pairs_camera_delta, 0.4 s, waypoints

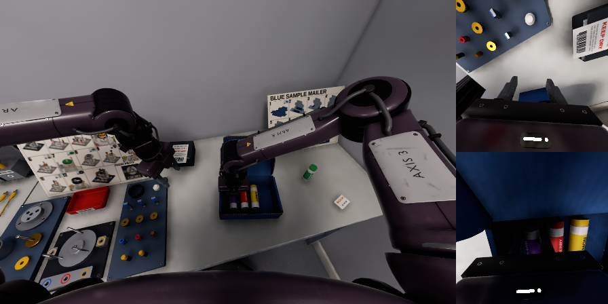R 20 173 651, 0 55 83, 100 -2 1, 29. L -202 84 540, 17 65 74, 32 -75 58, 60. Base. Head 0 49. Camera 625, 0 -66 -76

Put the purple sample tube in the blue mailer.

R: position x=+0 y=+0 z=+1 rotation rx=+0.4 ry=-0.1 rz=+0.1 grip=+15 | L: position x=+0 y=+0 z=+0 | base forward=+0 left=+0 turn_left=+0.0 | head pan=-0.1 tilt=-0.1
